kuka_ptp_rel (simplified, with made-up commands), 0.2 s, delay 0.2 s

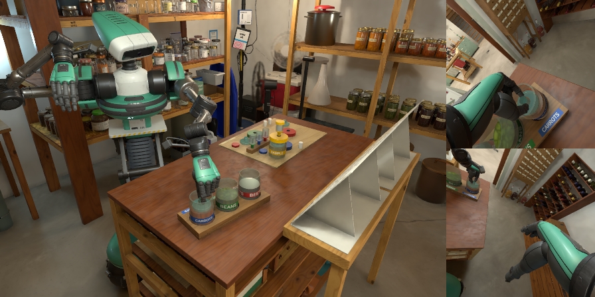R joints 99 64 -47 127 -93 109 -122, 375 -211 359, 0 0 -100, 100 0 0, 96, tips 15 -12 123, 21 106 124, 4 106 125, -13 107 122, -28 104 102. L joints 80 15 -58 45 44 -65 28, 732 155 108, 0 -1 -100, -100 -4 0, 8, tips 16 -30 124, 16 -62 125, 7 -45 63, -10 -43 56, -22 -42 51. Torso joints 284. Base. Camera 1502 -30 686, -85 28 -45, 32 95 0

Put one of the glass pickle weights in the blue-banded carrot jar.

R: PTP_REL {A1 0.04, A2 -0.01, A3 0.02, A4 0.05, A5 0.04, A6 0.04, A7 0.06}
L: PTP_REL {A1 0.24, A2 0.46, A3 0.19, A4 0.96, A5 0.08, A6 -0.83, A7 0.14}
L: GRIP(13.6)
L: SET_thumb({thumb_x 0.0, thumb_y 3.4, thumb_z 0.1})
L: SET_index({index_x -0.4, index_y -2.6, index_z 0.2})
